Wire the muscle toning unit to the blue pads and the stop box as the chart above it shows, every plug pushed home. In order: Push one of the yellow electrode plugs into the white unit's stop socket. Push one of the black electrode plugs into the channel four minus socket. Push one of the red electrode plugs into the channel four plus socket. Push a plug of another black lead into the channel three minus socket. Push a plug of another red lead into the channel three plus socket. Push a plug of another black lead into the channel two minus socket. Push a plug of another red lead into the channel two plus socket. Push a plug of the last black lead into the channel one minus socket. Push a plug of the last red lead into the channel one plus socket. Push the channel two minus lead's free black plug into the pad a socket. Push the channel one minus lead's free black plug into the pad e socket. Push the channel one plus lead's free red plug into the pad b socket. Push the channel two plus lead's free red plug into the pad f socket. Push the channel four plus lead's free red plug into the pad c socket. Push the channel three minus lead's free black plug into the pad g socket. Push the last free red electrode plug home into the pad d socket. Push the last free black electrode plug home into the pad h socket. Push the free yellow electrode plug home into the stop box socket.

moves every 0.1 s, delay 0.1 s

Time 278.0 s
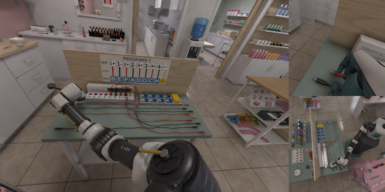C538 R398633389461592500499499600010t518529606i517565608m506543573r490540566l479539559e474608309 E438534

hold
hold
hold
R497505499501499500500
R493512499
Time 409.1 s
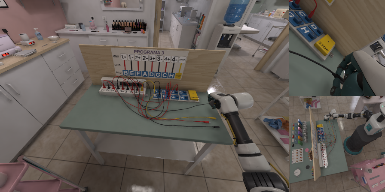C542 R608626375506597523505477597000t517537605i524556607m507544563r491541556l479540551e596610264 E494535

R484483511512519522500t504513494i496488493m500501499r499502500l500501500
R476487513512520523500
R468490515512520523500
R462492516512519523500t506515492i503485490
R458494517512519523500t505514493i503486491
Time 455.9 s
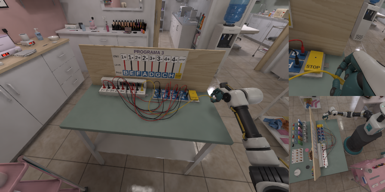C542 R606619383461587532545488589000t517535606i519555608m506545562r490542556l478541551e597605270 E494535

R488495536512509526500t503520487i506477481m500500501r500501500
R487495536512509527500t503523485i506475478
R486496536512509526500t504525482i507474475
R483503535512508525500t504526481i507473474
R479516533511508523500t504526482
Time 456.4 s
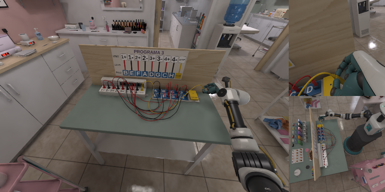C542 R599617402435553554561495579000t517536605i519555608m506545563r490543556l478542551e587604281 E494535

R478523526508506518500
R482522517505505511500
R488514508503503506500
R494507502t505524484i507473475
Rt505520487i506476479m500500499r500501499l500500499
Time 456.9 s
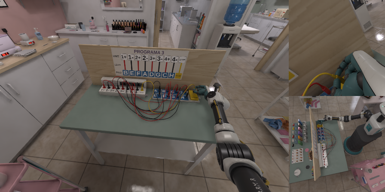C542 R592625411430534563567501574000t516536605i519555608m506545563r490543556l478542551e579604287 E494535

Rt504516491i505479483m500501497r500501498l500501498
Rt503512494i504482487
Rt502510495i503484488m500500499l501500500
Ri504484488m500499501r500500501
hold
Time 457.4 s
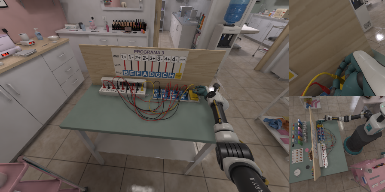C542 R592626411430534563567501574000t517535606i519554608m507546561r490544554l478543549e579604287 E494535

hold
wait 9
R497500500501500499500
R495502501
R495503501
R497502500
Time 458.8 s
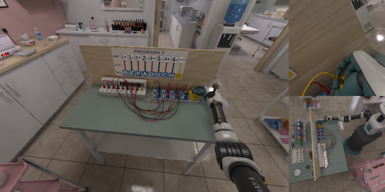C542 R591627412430534563567500574000t517535606i519554608m507545561r490544555l478543550e578604288 E494535

R499500498
R500499496
R500500496
R500500496
R500499497
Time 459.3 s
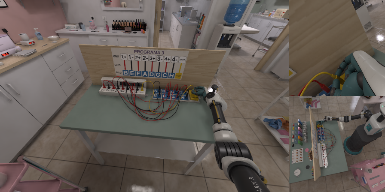C542 R591628412430534563567500574000t517534606i519554608m507545561r490544555l478543550e578604288 E494535

R501500496
R502501496
R504502495t502514493i504482485m500500501l500499501
R503504495t502517491i505479482
R501506496t503520488i506477479m500500501
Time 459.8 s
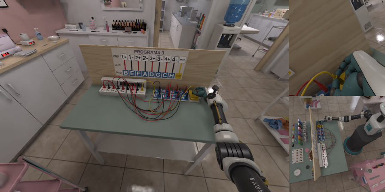C542 R593628411430534563567499574001t518534606i519554608m507545562r490544555l478542550e579604287 E494535

Rt503523486i506475476
Rt504525483i507474473
Rt503527482i507473472
Rt503526483
hold
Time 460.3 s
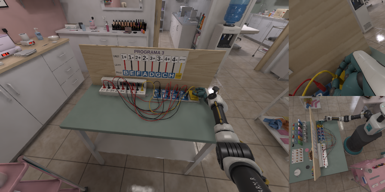C542 R593630411430534563567499574000t518535606i519555608m506545562r490544555l478542551e579604287 E494535

Rt501514493i503483488
R499500498t500499500i500499500
R499498498t500498500i500502500
R498496498499500498500t500496500i499504500
R497492498497500496500t500494501i499508499m500499503r500499502l500499501
R497489498495499494500t499495500i499507499m500499506r500496504l501498505
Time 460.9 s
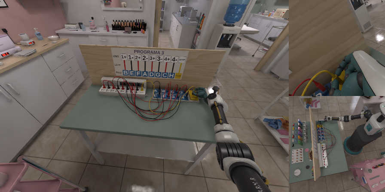C542 R592630411431536563567499574005t518531606i519558609m506545563r490544555l478542551e579605287 E494535

R498488497493500493500t499501500i499504499r500498504l501499504
R498490497494500493500m500500506r500499507l501498504
R498493498496500495500i500499500m500500506l500499504
R499495499l500500504
Rr500500502
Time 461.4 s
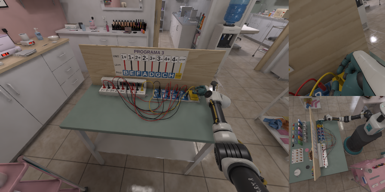C542 R592626410435548559567500574008t517531607i518563608m507544572r490541564l478539557e578605287 E494535

Rm500500501r500500502
Rl501500501
R499498498t500504500i500495500m500500501
hold
Rt500504500i501495500r500499500
Ri501495500
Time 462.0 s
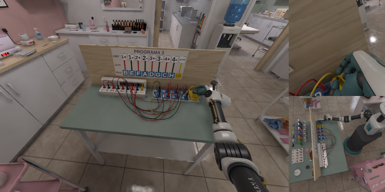C542 R592626410435548559567500574002t517534607i518559608m507544574r490541566l479539560e578605287 E494535

Rt500502500i501495500
Rt500502500i500495500
Rt500499499i500498499
Rt501507495i502491494m500500498r500501498l500500498
Rt502515491i503485490m500500497r500500497
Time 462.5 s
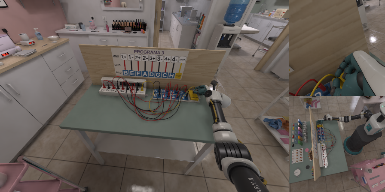C542 R592626410435548559567500574000t517536606i519554608m507544574r490540566l479539560e578605287 E494535

Rt502518489i503483488m500500497r500500497l500500497
Rt502516491i502485490m500500497r500500497
R499501498500500499500t502512494i502489493m500500497r500500497l501501498
R500505498501500498500t502508496i502492495m500500497r500500497l501501498
R500508498501500498500t502509496i502491495m500500497r500500497l501501498
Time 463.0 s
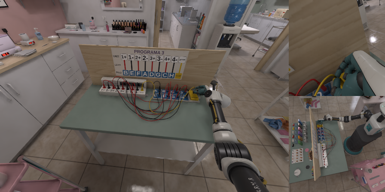C542 R592626410435548559567499574000t517537606i519552608m507544569r491540561l479540556e578605287 E494535

R500511498501500498500t502511494i502489493m500500497l500500498
R499514498t502513493i503488492m500500497r499501497l500500498
R499516498500500499500t501515492i503486490m500500497l500500498
R499518497500500499500t500516491i503485489m500500497
R499520496500500498500t501518490i504483488m500501498r500501499l500501498
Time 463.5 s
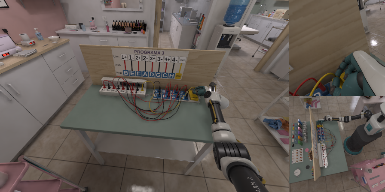C542 R593628412436547561567494574000t519537605i519552607m507544564r490541557l479541552e577605289 E494535

Rt501517491
Rr500502499l500501499
R498516496
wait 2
R498512497496500501500t500514493i503486491m500500501l500500501
R499507497495500502500t499504499i501498497m500499505r500499502
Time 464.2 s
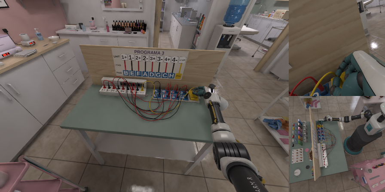C542 R593629412437548562567492574000t519538604i519552607m507545563r490543556l478542551e577605289 E494535

R500502497495500503500t498491501i498512500m500499509r500498507l501498504
R502497496496500503500t498487503i498517501m500498508r500498505l501497507
R508491491t497486504i497517502m499500506r500499503
R514481485500500501500t498492502i498509501r500500502
R518469479t499497500i499502500r500500502l500500502
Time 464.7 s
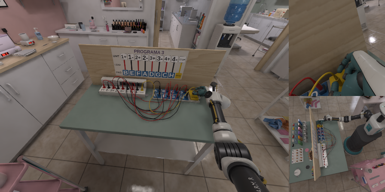C542 R595627408436549559567499574017t517525607i517570608m506543573r490540562l479539558e580605285 E494535

R520458477t500500499i500499500m500500501r500500502
R519452472r500500502
R515453467r500500502
R510457463r500500502
R507461463
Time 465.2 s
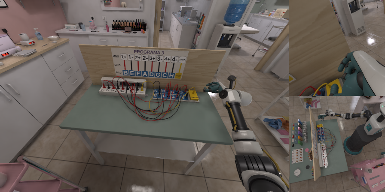C542 R604607395436549559567499574018t517524607i517570608m506543574r490540565l478539559e597604270 E494535

R505470470
R503479480
R500489490
R499495496
R499498498500499500500
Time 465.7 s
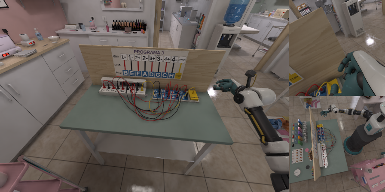C542 R606597385436549559567499574018t517524607i517570608m506543574r490540566l479539559e607598261 E494535

hold
R499498499
hold
hold
hold
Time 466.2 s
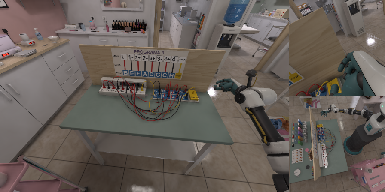C542 R606597385435549558567499575018t517524607i517570608m506543574r490540566l479539559e608598261 E494535

hold
hold
hold
hold
hold
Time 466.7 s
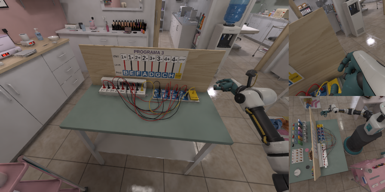C542 R606597385435549558567499575018t517524607i517570608m506543574r490540566l479539559e608598261 E494535

done
